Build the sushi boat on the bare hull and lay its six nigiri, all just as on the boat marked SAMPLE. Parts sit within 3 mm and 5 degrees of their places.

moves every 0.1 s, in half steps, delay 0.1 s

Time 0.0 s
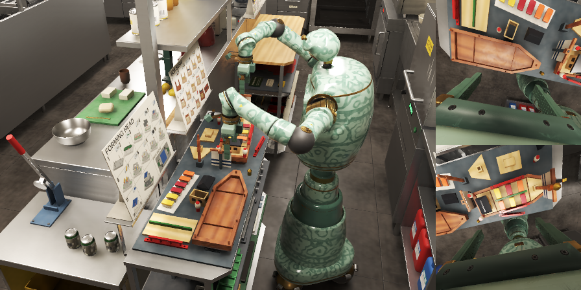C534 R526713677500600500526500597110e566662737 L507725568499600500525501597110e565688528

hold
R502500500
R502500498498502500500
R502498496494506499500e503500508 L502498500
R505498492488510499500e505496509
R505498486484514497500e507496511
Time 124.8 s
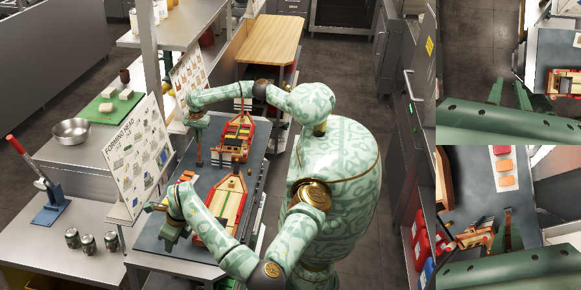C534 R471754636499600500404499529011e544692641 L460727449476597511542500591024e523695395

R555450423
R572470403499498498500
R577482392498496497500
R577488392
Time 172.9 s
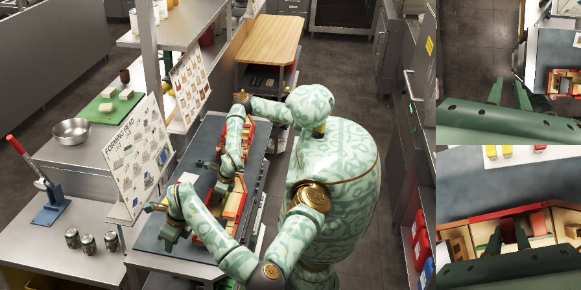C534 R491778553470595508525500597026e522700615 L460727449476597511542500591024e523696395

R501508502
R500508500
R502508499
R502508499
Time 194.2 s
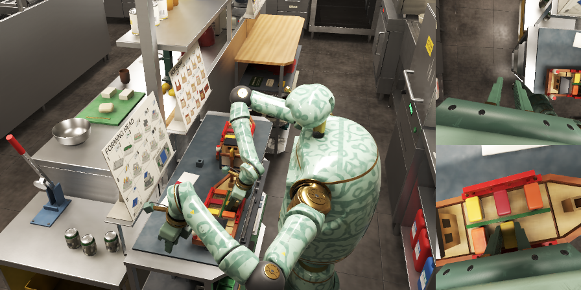C534 R504780550461591511525499597026e518684599 L460727449476597511542500591024e523696395

hold
R500500500501500502521
hold
hold
R503498501
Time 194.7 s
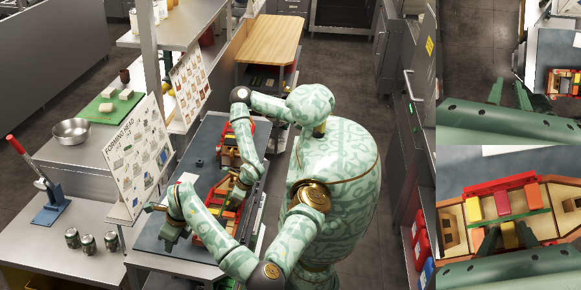C534 R504780550460591511525499597047e518684598 L460727449476597511542500591024e523696395

R503488501
R502468499499500498500
R494450506
R477444520499502498500
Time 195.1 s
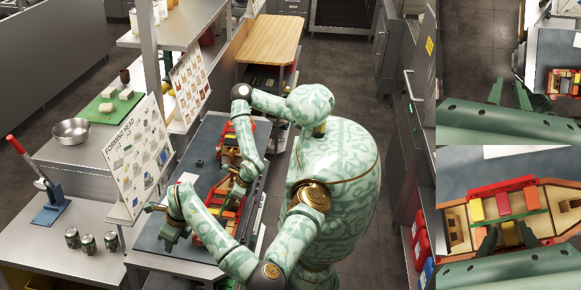C534 R505776550461591511525500597047e519681599 L460727449476597511542500591024e523696395

R451452539498504497500
R426474560500504496500
R409492571500506496500
R407508575500506496500
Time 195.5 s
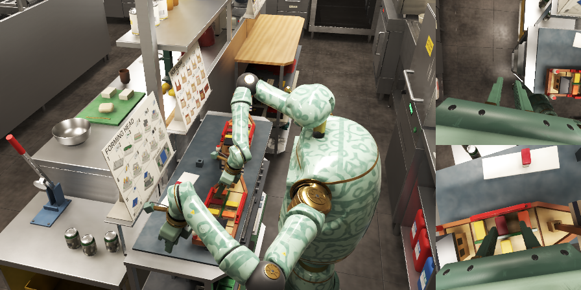C534 R490768562464593511529499596047e526677613 L460727449476597511542500591024e523696395

R410518576499506494500
R414532576497508495500
R418542574498508497500
R424546573498508497500
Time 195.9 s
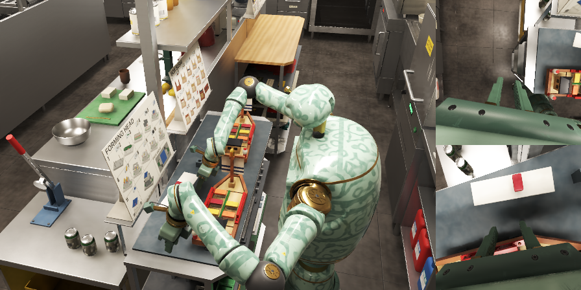C534 R473773576469594511533500594047e527683619 L460727449476597511542500591024e523696395

R430542567498508497500
R438532558499506498500
R449520544500504500500
R463512532
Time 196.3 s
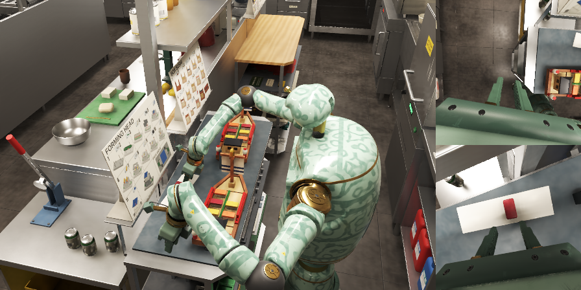C534 R458781590472595512538500593047e526694621 L460727449476597511542500591024e523696395

R477506520
R489502509
hold
hold
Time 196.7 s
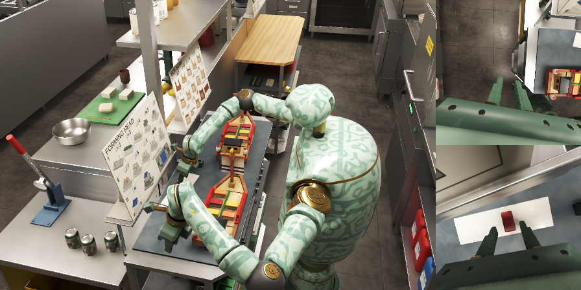C534 R454783594472595512538500592047e525698620 L460727449476597511542500591024e523696395

hold
hold
R497512504
R492526507
R490536506
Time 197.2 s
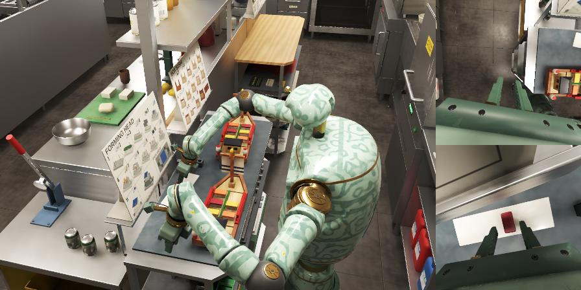C534 R453785594472595512538499592047e524701620 L460727449476597511542500591024e523696395

R489536504498500501500
R492530502
R495520503
R498508501
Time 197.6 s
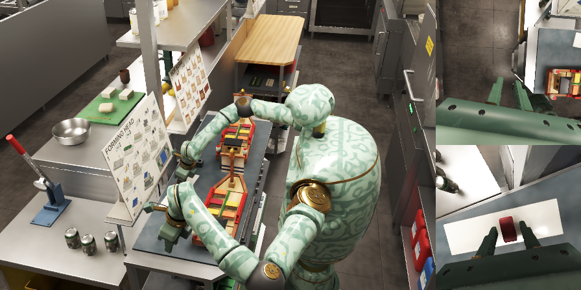C534 R451792595472595511538500592047e523706618 L460727449476597511542500591024e523696395

hold
hold
hold
R501500502500500500497
R500500500500500500496
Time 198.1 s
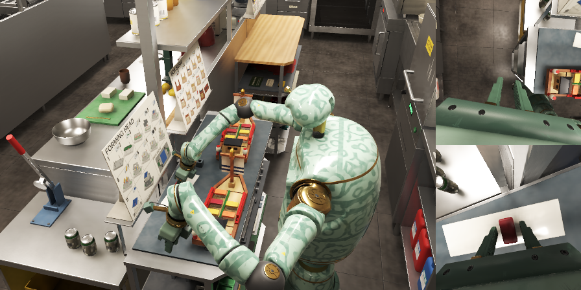C534 R451792595472595511538500592047e523706618 L460727449476597511542500591024e523696395

R500500500500500500497
R502498499
R502498499500500500497
hold
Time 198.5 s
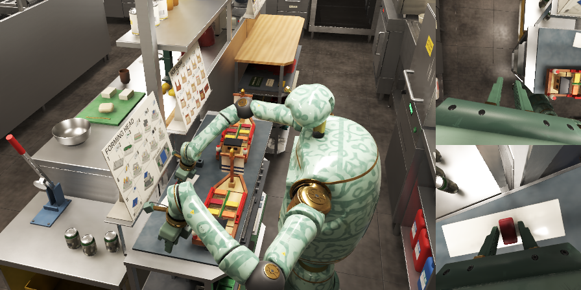C534 R451792595472595511538500592041e523706618 L460727449476597511542500591024e523696395

R500500500500500500497
hold
R503498501500500500497
R503498501
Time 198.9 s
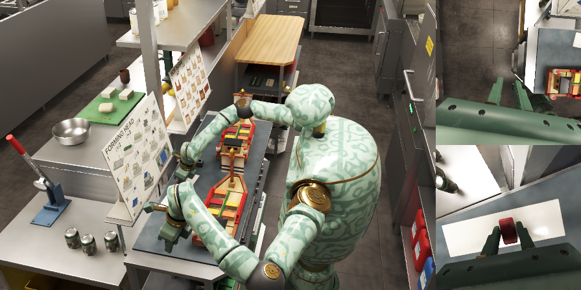C534 R451792595472595512538500592035e523706618 L460727449476597511542500591024e523696395

R500498500500500500497
R500500500
R500500500500500500497
hold
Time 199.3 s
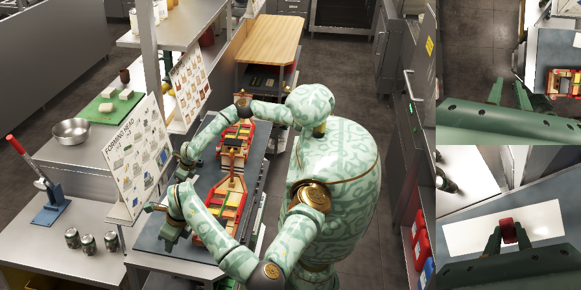C534 R451792595472595511538500592027e523706618 L460727449476597511542500591024e523696395

hold
R502500499500500500497
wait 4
R501488502
R501470502e503474505
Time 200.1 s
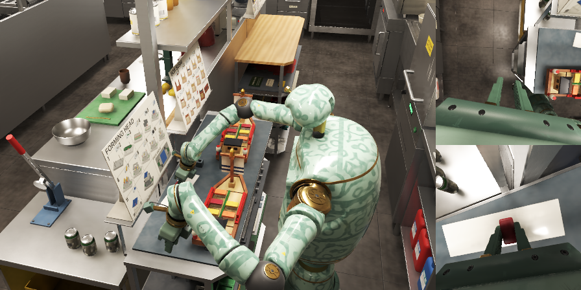C534 R451792595472595512538500592026e523706618 L460727449476597511542500591024e523696395

R515452489
R538440470502502499500
R560434452504504500500
R578432438504506500500
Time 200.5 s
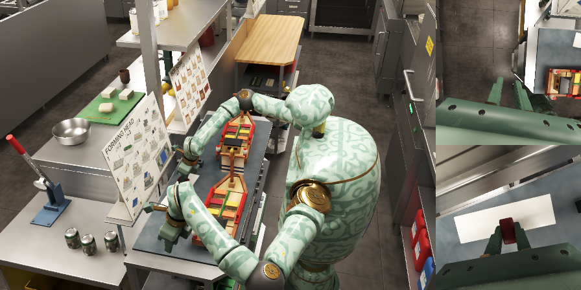C534 R456782591472595513539499592026e525698620 L460727449476597511542500591024e523696395

R589436430503506498500
R592440423503506498500e506424474
R597448420503502498500e504424461
R601460423503496498500e505436463
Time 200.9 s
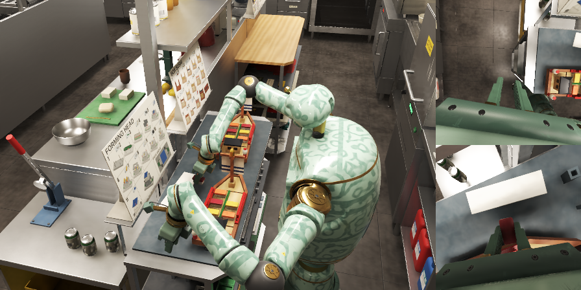C534 R475768575472595516542497591026e527682618 L460727449476597511542500591024e523696395

R607480438501488497500
R615506461496480497500
R615524479495478498500
R597534496495482498500
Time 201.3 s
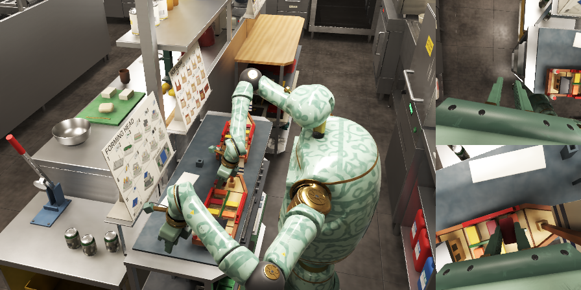C534 R498766564470595513532497595026e528672613 L460727449476597511542500591024e523696395

R569540500495488498500
R539540501
R518532499499498498500
R506514499
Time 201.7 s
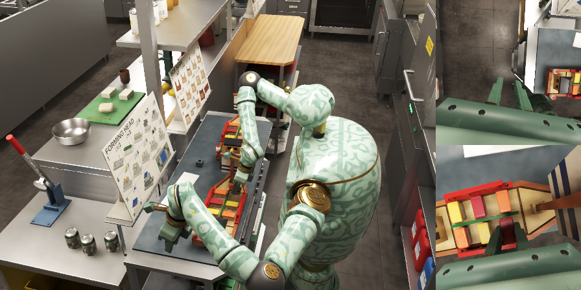C534 R511774564470595508525500597026e528677616 L460727449476597511542500591024e523696395

hold
hold
R500502500
R500506500
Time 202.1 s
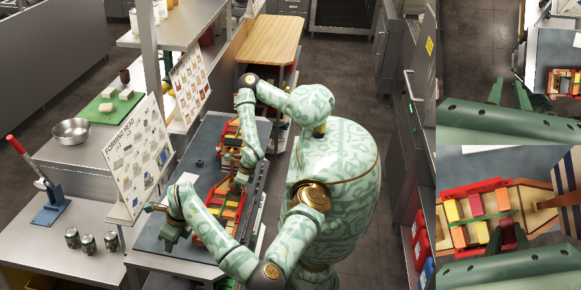C534 R511775564470595508525500597026e527679616 L460727449476597511542500591024e523696395

R500510500501502502500
R500510500
R501508502
R501508502
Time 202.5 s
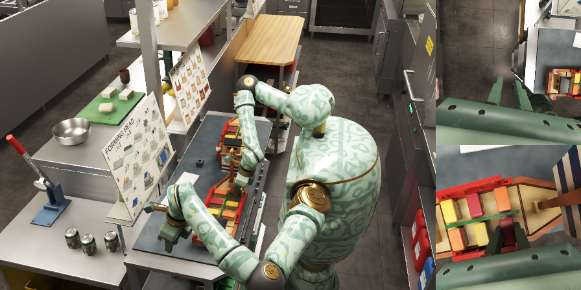C534 R511777564470595509526500597026e526680615 L460727449476597511542500591024e523696395

R502508499
R502508499
R500508500
R500510500e498516508
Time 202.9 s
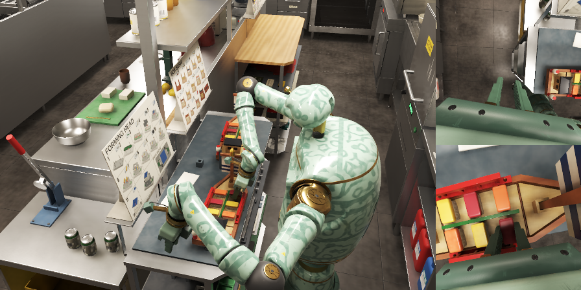C534 R511780564470595509526500597026e525682615 L460727449476597511542500591024e523696395

R502508499e499524510
hold
hold
R500498500
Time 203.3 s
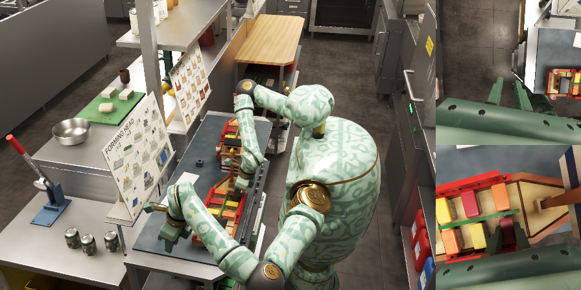C534 R511781564470595508526500597026e525685616 L460727449476597511542500591024e522697396

R500500500
R501500502500500500516
hold
hold
hold
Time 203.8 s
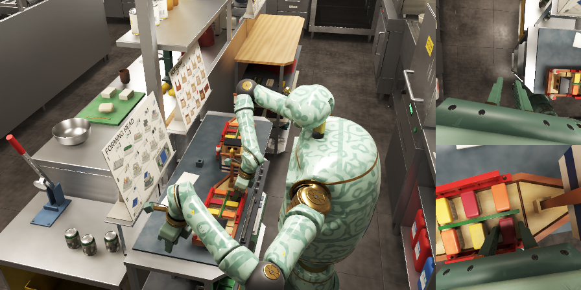C534 R511781564470595508526500597042e525685617 L460727449476597511542500591024e522697396

R502496499
R507480496
R513458495
R512436498501498497500
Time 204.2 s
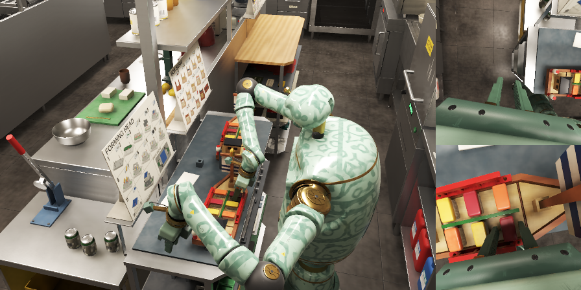C534 R512778563470595508526500597042e525684616 L460727449476597511542500591024e522697396

R503420501503496496500
R488412502505494493500
R478408501506492490500
R485406494503490489500
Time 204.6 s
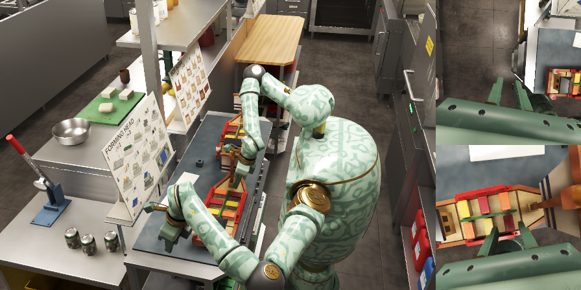C534 R510758564474596510522496598042e534666618 L460727449476597511542500591024e522697396

R501406490501486493500
R510416494496486497500
R512426500494486501500
R505444504494490501500
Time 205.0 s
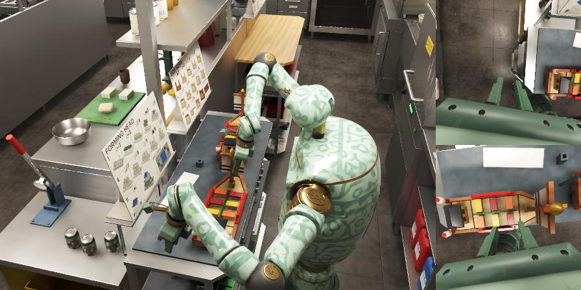C534 R512740562475597505511498599042e545658623 L460727449476597511542500591024e522697396

R499462507494494501500
R497480506
hold
hold
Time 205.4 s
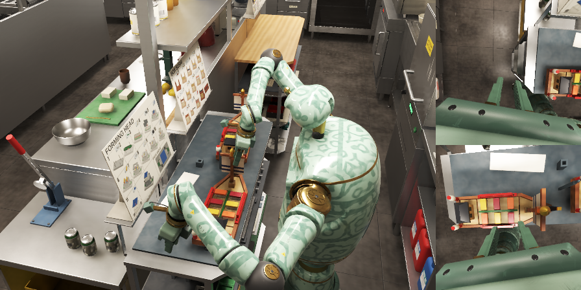C534 R511734563474597502508501600042e549657626 L460727449476597511542500591024e522697396

hold
R502500499
R501498502
R500492516501504493500
R499486535498508485500
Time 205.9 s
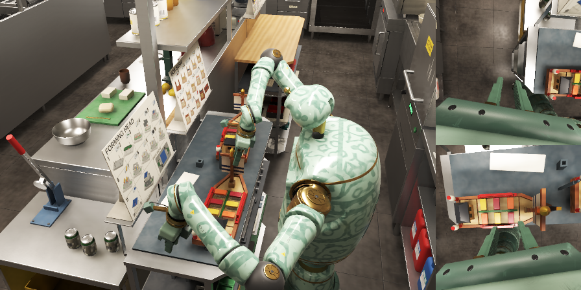C534 R511734563475597502509500600042e549657626 L460727449476597511542500591024e522697396

R496480550498512480500
R495478560500516475500
R493484561499514478500
R490490556496512481500
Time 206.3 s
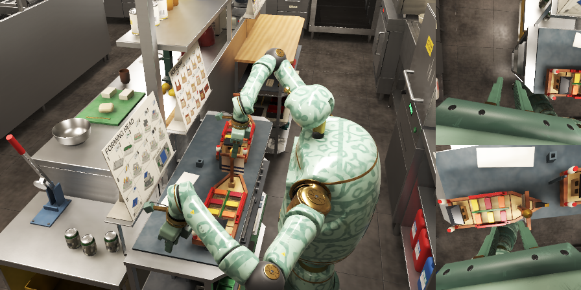C534 R510730575491600502518500598042e555660633 L460727449476597511542500591024e522697396

R491500546497510486500
R492504534498508492500
R495504516500504496500
hold
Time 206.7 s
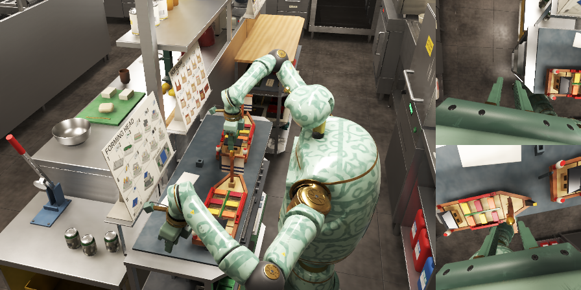C534 R509730583499600500524501597042e556662636 L460727449476597511542500591024e522697396

hold
hold
R503512501
R504526503
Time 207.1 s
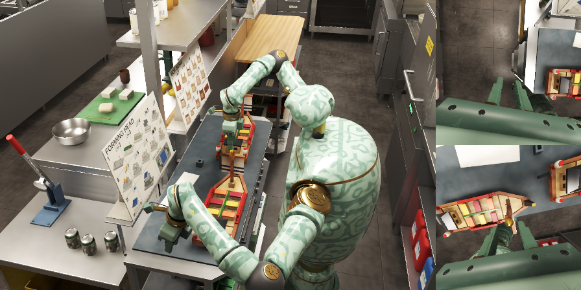C534 R508731584500600500525500597042e556663636 L460727449476597511542500591024e522697396

R501534502
R500536500
R502530499
R502520499
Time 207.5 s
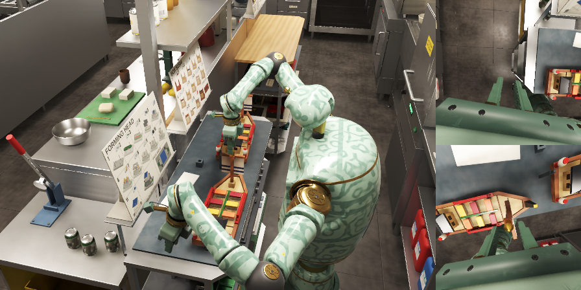C534 R509738584501600500525500597042e554666637 L460727449476597511542500591024e522697396

hold
R501502502
hold
hold
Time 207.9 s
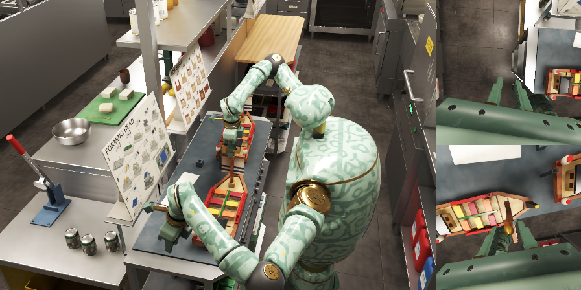C534 R509740584500600500525500597042e553667637 L460727449476597511542500591024e522697396

R502500499500500500460
R502498499500500500460
R500498500500500500460
hold
R500500500500500500475
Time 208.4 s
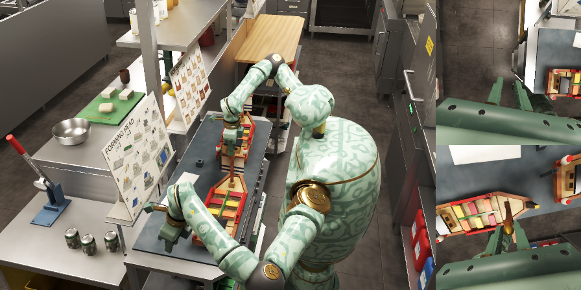C534 R509740584500600500525500597021e553667637 L460727449476597511542500591024e522697396

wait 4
R501500497
R500500496504500500500
R499500494
R499500494504500500500
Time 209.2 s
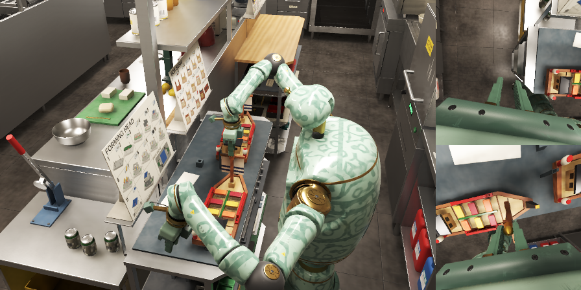C534 R509740584501600501525499597020e552666636 L460727449476597511542500591024e522697396

R499500494
R499500494503500498500
R499500494503500498500
R499500494504500500500
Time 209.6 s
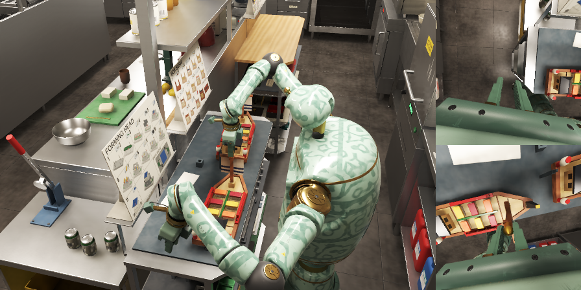C534 R508740582501600504525496597020e550665634 L460727449476597511542500591024e522697396

R499500494504500500500
R499500494504500500500
hold
hold
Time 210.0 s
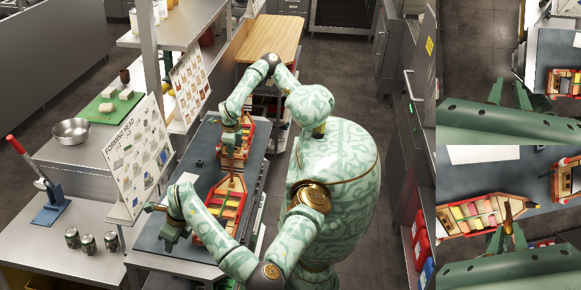C534 R508740581502600508525492597020e548663631 L460727449476597511542500591024e522697396

hold
R501500502498500501500
R502500503497500502500
R503498505496500500500
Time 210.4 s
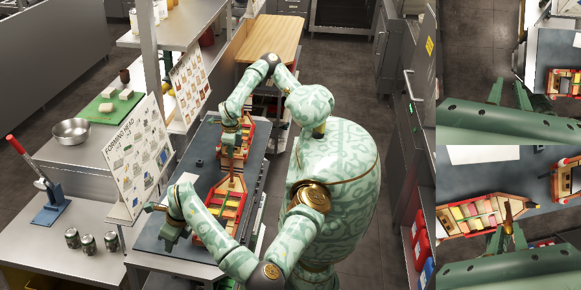C534 R508740581501600507525493597020e549664632 L460727449476597511542500591024e522697396

R503498505496500500500
R501500506
R503500505497500502500
R503500505
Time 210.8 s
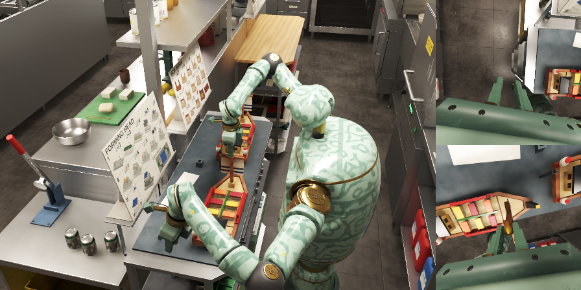C534 R508740582501600505525495597020e550664634 L460727449476597511542500591024e522697396

R503498505496500500500
R501498506496500500500
R500500504496500500500
hold
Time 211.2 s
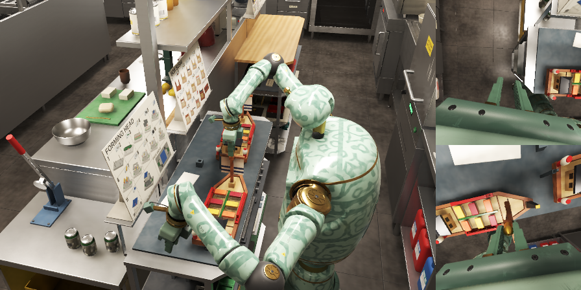C534 R508740583500600501525498597020e552666636 L460727449476597511542500591024e522697396

hold
hold
R501498502500500500516
hold
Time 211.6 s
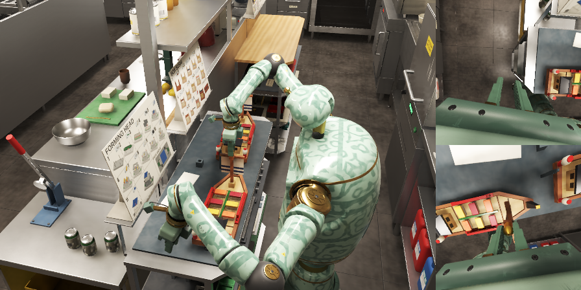C534 R508740583501600500525499597022e553666637 L460727449476597511542500591024e522697396

hold
R502500499
R501490497
R501472497
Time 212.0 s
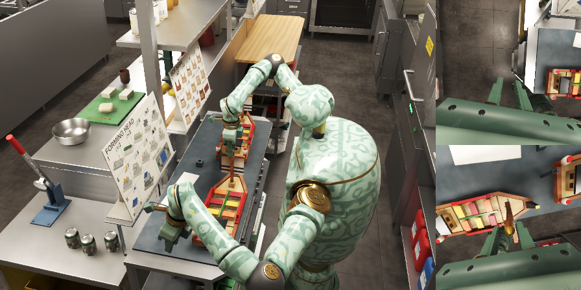C534 R508740584501600500525499597036e553666637 L460727449476597511542500591024e522697396

R500458500
R502454499
R502462499
R500482500
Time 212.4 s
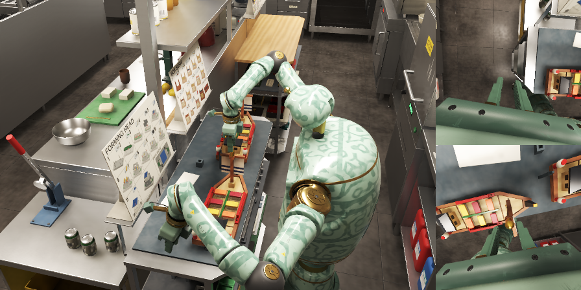C534 R508732583500600500525500597036e555663636 L460727449476597511542500591024e522697396

hold
hold
hold
R503496521
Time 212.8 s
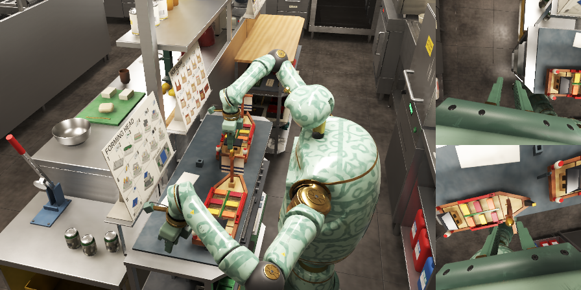C534 R508730583500600500525500597036e556662635 L460727449476597511542500591024e522697396

R503490546
R506490572
R509492589
R510494591
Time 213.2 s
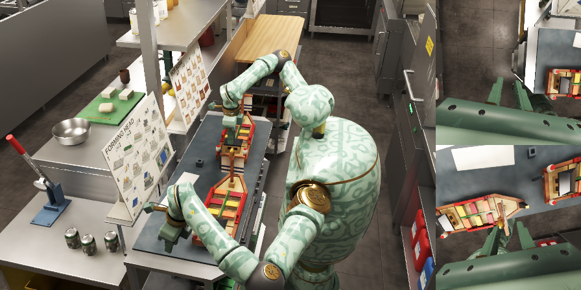C534 R509728595500600500525500597036e565666643 L460727449476597511542500591024e522697396

R508496580
R506496563
R504496544
R501498522
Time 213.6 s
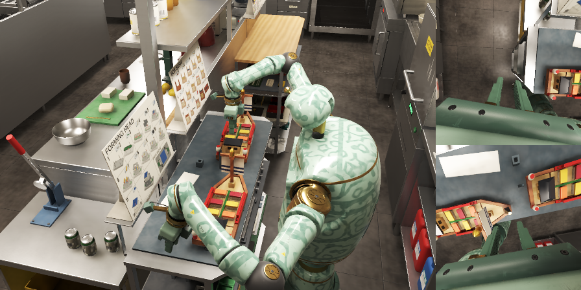C534 R511727610500600500525500597036e572671648 L460727449476597511542500591024e522697396

hold
hold
hold
hold
